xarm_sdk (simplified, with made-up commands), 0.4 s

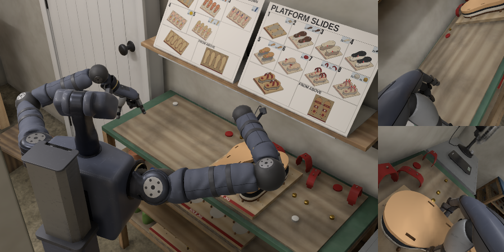R 405 -479 888, 0 0 -100, -29 -96 0, 69, tips 15 5 125, 24 91 125, 6 87 125, -10 43 56, -22 42 51. L 492 110 921, 0 0 -100, -64 77 0, 63, tips 15 6 124, 15 -100 125, 6 -43 74, -10 -41 66, -22 -39 60. Base. Camera -837 -717 1991, 74 32 -59, 39 -92 -1
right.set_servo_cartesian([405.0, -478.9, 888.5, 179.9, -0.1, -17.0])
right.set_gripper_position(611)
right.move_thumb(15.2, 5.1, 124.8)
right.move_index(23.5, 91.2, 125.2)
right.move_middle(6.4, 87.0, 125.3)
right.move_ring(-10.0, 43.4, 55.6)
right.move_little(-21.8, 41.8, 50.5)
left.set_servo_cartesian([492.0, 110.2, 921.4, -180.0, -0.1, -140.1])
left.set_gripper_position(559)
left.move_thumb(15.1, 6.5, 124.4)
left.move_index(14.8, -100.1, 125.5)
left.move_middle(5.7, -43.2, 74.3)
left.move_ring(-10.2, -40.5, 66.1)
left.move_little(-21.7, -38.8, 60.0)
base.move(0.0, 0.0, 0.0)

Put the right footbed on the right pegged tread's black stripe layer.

right.set_servo_cartesian([404.1, -482.2, 885.3, 179.7, 0.1, -18.6])
right.set_gripper_position(501)
right.move_thumb(16.1, 14.9, 124.9)
right.move_index(23.3, 83.2, 125.8)
right.move_middle(6.2, 84.2, 125.0)
right.move_ring(-10.4, 43.0, 55.6)
right.move_little(-21.4, 41.5, 50.8)
left.set_servo_cartesian([492.0, 110.6, 921.4, -180.0, -0.1, -140.1])
left.set_gripper_position(560)
left.move_thumb(15.3, 6.5, 124.4)
left.move_index(14.9, -100.1, 125.6)
left.move_middle(6.2, -43.6, 73.7)
left.move_ring(-10.2, -40.6, 65.8)
left.move_little(-21.2, -38.8, 59.5)
base.move(0.1, 0.0, 0.0)
